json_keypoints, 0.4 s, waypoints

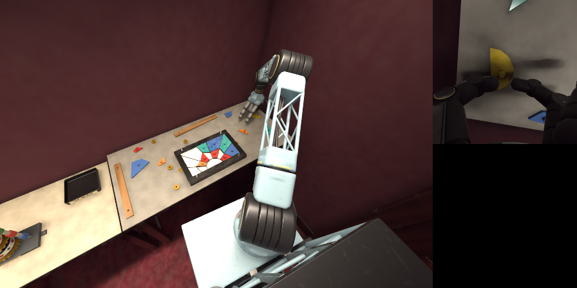R 759 -461 889, -1 2 -100, -35 93 2, 19, tips 0 -22 158, 30 125 157, 0 20 160, -30 125 157. Base. Head -24 52. Camera 9 173 1704, 57 -25 -79, -40 -92 0
{"arm": {"points": [760.7, -463.1, 1009.2, 766.4, -479.2, 888.8, 752.5, -442.5, 889.7], "thumb": [0.0, -22.2, 157.7], "index": [30.3, 125.0, 156.6], "middle": [0.0, 20.4, 159.8], "ring": [-30.3, 124.7, 156.8]}, "base": [0.0, 0.0, 0.000], "head": [-0.412, 0.905]}

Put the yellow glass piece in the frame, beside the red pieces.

{"arm": {"points": [761.6, -468.2, 980.8, 767.3, -484.1, 860.4, 753.4, -447.6, 861.3], "thumb": [0.0, -22.5, 157.6], "index": [30.3, 125.5, 156.1], "ring": [-30.3, 125.2, 156.4]}}
